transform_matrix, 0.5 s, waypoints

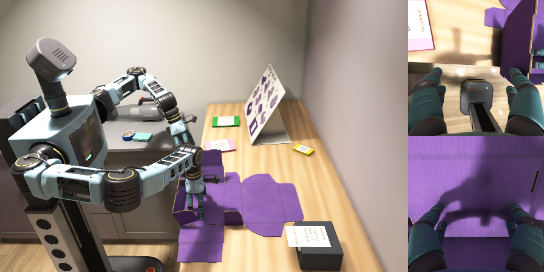R 473 -24 864, 2 0 -100, 3 -100 0, 112, tips 19 -64 131, 19 65 131, -19 66 130, -19 -64 131. L 409 218 950, 32 -20 -93, 6 -97 23, 112, tips 19 65 131, 19 -66 131, -19 -66 131, -19 66 131. Base. Camera 643 -847 1643, -13 85 -51, 99 9 -9
right matrix: 0.999 0.029 0.015 0.473 0.029 -1.000 0.005 -0.024 0.015 -0.005 -1.000 0.864; gripper: 0.112; thumb: 0.019 -0.064 0.131; index: 0.019 0.065 0.131; middle: -0.019 0.066 0.130; ring: -0.019 -0.064 0.131
left matrix: 0.946 0.064 0.317 0.409 0.131 -0.972 -0.196 0.218 0.295 0.227 -0.928 0.950; gripper: 0.112; thumb: 0.019 0.065 0.131; index: 0.019 -0.066 0.131; middle: -0.019 -0.066 0.131; ring: -0.019 0.066 0.131
base: 0.000 0.000 0.000

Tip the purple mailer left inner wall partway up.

right matrix: 0.999 0.030 0.022 0.472 0.030 -1.000 0.001 -0.026 0.022 0.000 -1.000 0.851; gripper: 0.109; thumb: 0.019 -0.062 0.132; index: 0.019 0.063 0.132; middle: -0.019 0.061 0.132; ring: -0.019 -0.063 0.132
left matrix: 0.950 0.058 0.308 0.414 0.124 -0.972 -0.201 0.206 0.288 0.230 -0.930 0.956; thumb: 0.019 0.067 0.131; index: 0.019 -0.065 0.132
